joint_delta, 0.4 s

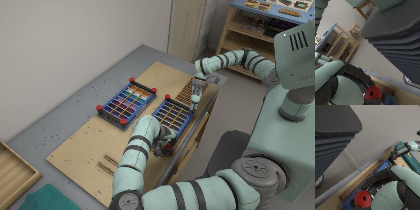R joints 55 65 -47 126 121 -78 -14, 362 -127 76, 0 -2 -100, -18 98 -2, 32, tips 13 17 104, 20 62 105, 6 61 105. L joints 85 72 -83 122 137 -62 -45, 361 129 78, 0 0 -100, 42 91 0, 22, tips 15 -22 105, 20 -56 106, 5 -56 105. Torso joints 221. Base. Camera 196 530 784, 34 -59 -73, -84 -54 5

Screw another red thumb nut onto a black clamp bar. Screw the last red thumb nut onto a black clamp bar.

Rt500500500i500500500m500500500 L499499499500498501500498t500499500m500500500 B500500500
